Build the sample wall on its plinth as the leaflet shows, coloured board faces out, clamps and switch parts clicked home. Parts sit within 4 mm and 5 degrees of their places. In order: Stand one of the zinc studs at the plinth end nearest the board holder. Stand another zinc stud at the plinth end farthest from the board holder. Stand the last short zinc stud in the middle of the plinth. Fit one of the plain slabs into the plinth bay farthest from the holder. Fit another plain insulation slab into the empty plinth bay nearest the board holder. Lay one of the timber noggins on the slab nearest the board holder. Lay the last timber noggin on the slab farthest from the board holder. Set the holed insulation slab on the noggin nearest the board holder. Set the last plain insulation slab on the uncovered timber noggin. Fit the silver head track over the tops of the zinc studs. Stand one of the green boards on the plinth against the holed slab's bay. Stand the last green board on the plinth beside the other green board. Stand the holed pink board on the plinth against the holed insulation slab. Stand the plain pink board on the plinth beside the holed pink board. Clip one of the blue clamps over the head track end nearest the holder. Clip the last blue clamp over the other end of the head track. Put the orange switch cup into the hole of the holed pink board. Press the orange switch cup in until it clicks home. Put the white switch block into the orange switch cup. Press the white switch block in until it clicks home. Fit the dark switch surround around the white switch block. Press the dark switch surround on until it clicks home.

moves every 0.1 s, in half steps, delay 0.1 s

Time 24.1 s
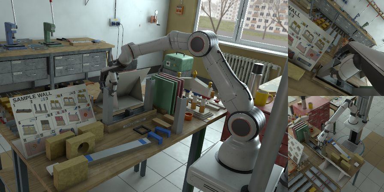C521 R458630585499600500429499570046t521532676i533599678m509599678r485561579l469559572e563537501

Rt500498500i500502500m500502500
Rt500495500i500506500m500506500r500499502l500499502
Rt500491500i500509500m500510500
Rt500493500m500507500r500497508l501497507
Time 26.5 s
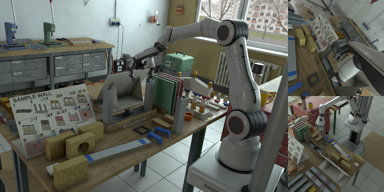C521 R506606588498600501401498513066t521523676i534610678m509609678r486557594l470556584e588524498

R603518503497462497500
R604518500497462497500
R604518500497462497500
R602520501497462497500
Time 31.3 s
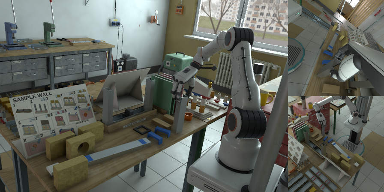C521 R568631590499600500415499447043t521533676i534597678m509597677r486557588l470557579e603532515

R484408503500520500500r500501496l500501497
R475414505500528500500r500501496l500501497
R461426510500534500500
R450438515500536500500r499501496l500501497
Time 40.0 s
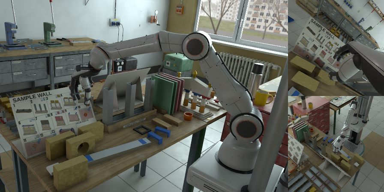C521 R429626535501600500428501569062t521525676i534608678m509608678r486557594l469556585e552538483

R449554431
R452558439
R455564440
R457566442
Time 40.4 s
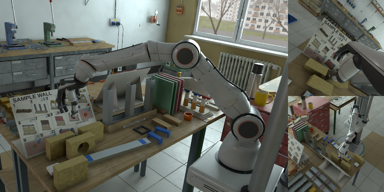C521 R417638520501600499427501569062t521525676i534608678m509608678r486557594l469556585e542546478

R462562449
R471556459
R482540473
R494518489
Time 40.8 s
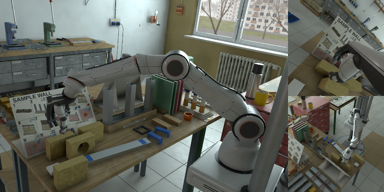C521 R408652508501600499427501569062t521525676i534608678m509608678r486557594l469556585e533556475

hold
hold
hold
hold
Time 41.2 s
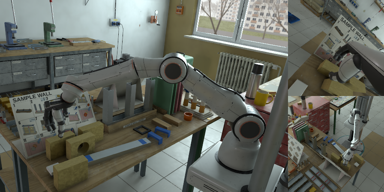C521 R407655507501600499427501569062t521525676i534608678m509608678r486557594l469556585e532558474

hold
hold
R505496503
R505494503
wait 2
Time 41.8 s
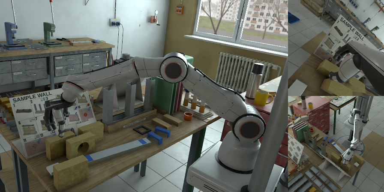C521 R407655507500600499427501569062t521525676i534608678m509608678r486557594l469556585e533558474

R502498500
R502502500
R502518500500498502500
R502534500
R502546500
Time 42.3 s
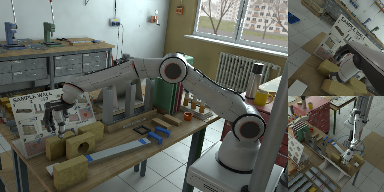C521 R407657507500600500427500568062t521525676i534608678m509608678r486557594l469556585e532558474

R502546500
R504538499
R504530501
R502514502
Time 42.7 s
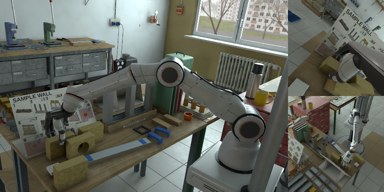C521 R407667507500600500427500568062t521525676i534608678m509608678r486557594l469556585e530562475

R502504500
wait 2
Rt500503500i500497500m500497500
Rt500505500i500495500m500495500
Ri500495500m500495500
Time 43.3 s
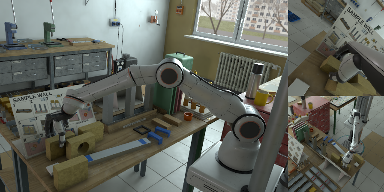C521 R407669507500600500427500568061t521525676i534608678m509608678r486557594l469556585e530563475

Rt500504500i500495500m500495500
Rt500503500i500495500m500495500
Rt500503500i500495500m500495500
Rt500503500i500495500m500495500
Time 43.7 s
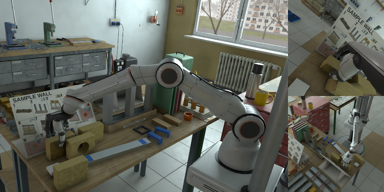C521 R407669507500600500427500568049t522530676i534601678m509601678r486557594l469556585e530563475

Rt500504500i500495500m500495500
Ri500499500m500499500
Rt500504499i500498499m500498499r500500499l501500499
Rt500510498i499496499m500496498r500500496l501500496
Rt501514497i499493498m500493497
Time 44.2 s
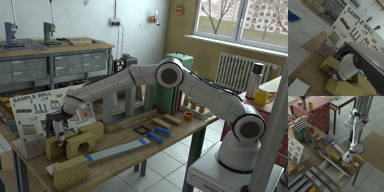C521 R407669507500600500427500568043t522533677i534597678m509597678r486557594l470556584e530563475

R502492502r500500496l501501496
R502472502t501514497i499492498m500493498r500500496l501501496
R503444503r500500496
R501418514i499493499r500501496l500501497
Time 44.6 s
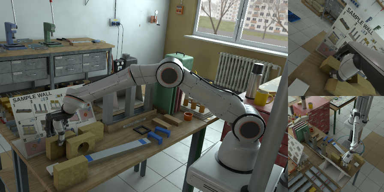C521 R407667507500600500427500568041t521534676i534596678m509596677r486557588l470556579e530562475

R502402526r500501496l500501497
R500396537
R499396543m499493498r500501496l500501497
R500398549
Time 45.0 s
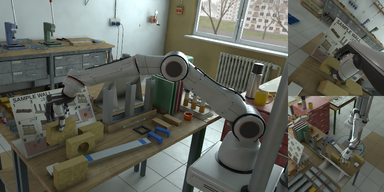C521 R407647512499600500427500568041t522534676i533596678m509596678r486558584l470558575e534556476

R501402551500502500500
R508404558r499502498l500501498
R517410562
R529416568
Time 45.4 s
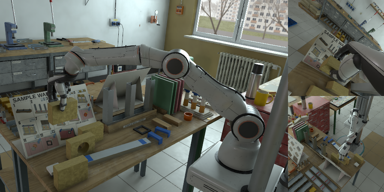C521 R406626524499600499427500569041t522534676i533596678m509596678r486559581l469559573e536555481

R539424569500502500500
R551434575r500502499
R559442575
R566448578
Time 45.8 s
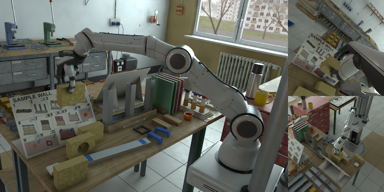C521 R414610539499600499428500569041t522534676i533596678m509596678r486560580l469559572e540551486

R569454575500502500500
R573462574
R575466574500502498500
R579468575
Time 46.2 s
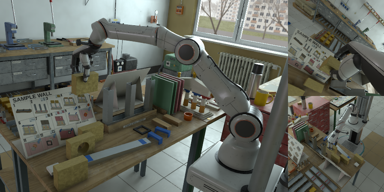C521 R428600556499600499428500570041t521534676i533596678m509596678r486561579l469559572e550543492

R579472575
R581476575
R581478575
R579480573
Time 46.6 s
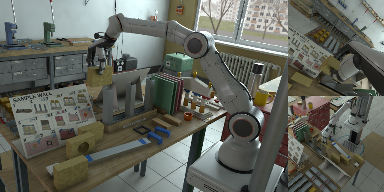C521 R445594573499600499429500570041t521534676i533596678m509596678r486561579l469559572e559537496

R581486575
R579496573
R574508568
R553528548500502498500
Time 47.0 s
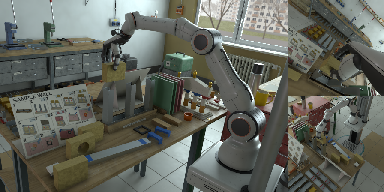C521 R462592590499600499429500570041t521534676i533596678m509596678r486561579l469559572e566535501

R530538526
R512528510
hold
hold
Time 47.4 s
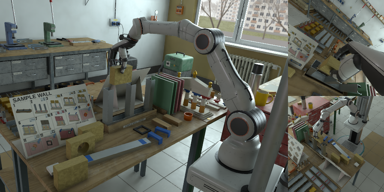C521 R470599598500600499429501571041t521534676i533596678m509596678r486561579l469559572e569535504

R502496498502500500500
hold
hold
hold
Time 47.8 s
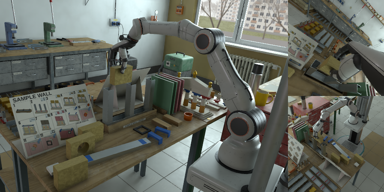C521 R470599598500600499429501571041t521534676i533596678m509596678r486561579l469559572e569534504

hold
R501498496
hold
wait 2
R499506494507500496500
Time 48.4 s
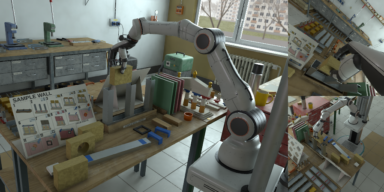C521 R470599597500600499429501571041t521534676i533596678m509596678r486561579l469559572e569534503

R498516490513500493500
R498520490511500494500
R499518494507500496500
R499514496503500497500
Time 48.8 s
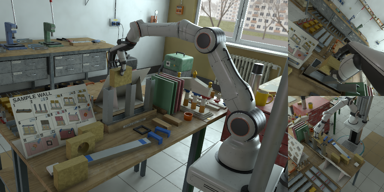C521 R469602596504600506429498571041t521534676i533596678m509596678r486561579l469559572e569533501

R499508496
R496504493
R494502491
R499504496497500503500
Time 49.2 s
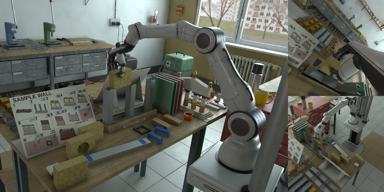C521 R468604596505600507429498571041t521534676i533596678m509596678r486561579l469559572e568533500

R507510503493500508500
R512518510493500508500
R512528510495500507500
R509544506495500505500
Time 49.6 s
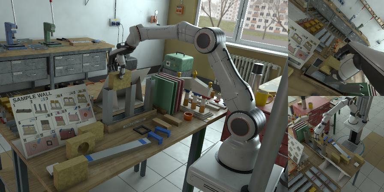C521 R469607596501600504429498571041t521534676i533596678m509596678r486561579l469559572e569533501

R507556503
R504570501
R504578499500500502500
R504584499
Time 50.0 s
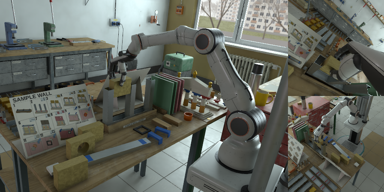C521 R470620597499600501429499571041t521534676i533596678m509596678r486561579l469559572e568535504

R502582500
R502580498
R502580498
R502570500
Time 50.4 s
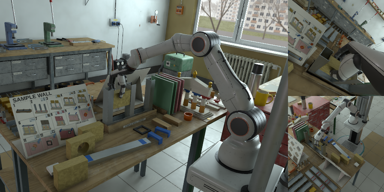C521 R470639597499600501429499571041t521534676i533596678m509596678r486561579l469559572e566539507

R502558500
R502540500
R502528498
R502512498
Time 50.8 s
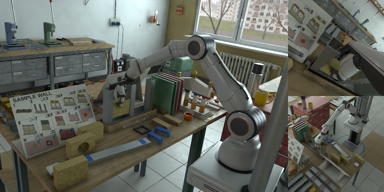C521 R470652597499600501429498571041t521534676i533596678m509596678r486561579l469559572e563543510

hold
R502496500
hold
hold
R502504502500500498500
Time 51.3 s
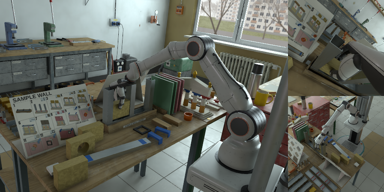C521 R470654597499600501429498571041t521534676i533596678m509596678r486561579l469559572e562543510

R505512503
R502516502500500498500
R502516500
R502518498
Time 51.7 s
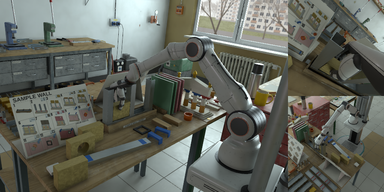C521 R470657598500600501429499571041t521534676i533596678m509596678r486561579l469559572e562545511

R502520500
R502524500
R502522500
R502514500
